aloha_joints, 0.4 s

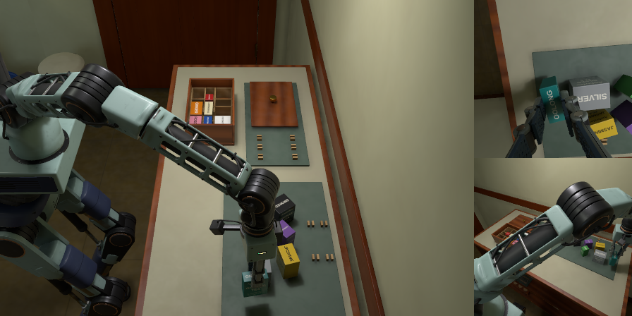R joints 42 57 21 62 -20 63 -31, 583 -334 134, 1 -1 -100, -17 99 -1, 25. Torso joints 369. Base. Camera 528 -906 1077, 1 71 -71, 100 -1 1
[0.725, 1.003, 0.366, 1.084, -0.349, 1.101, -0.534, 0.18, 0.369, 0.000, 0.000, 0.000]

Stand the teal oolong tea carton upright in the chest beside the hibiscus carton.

[0.708, 0.819, 0.446, 1.291, -0.362, 1.111, -0.524, 0.10, 0.369, 0.000, 0.000, 0.000]
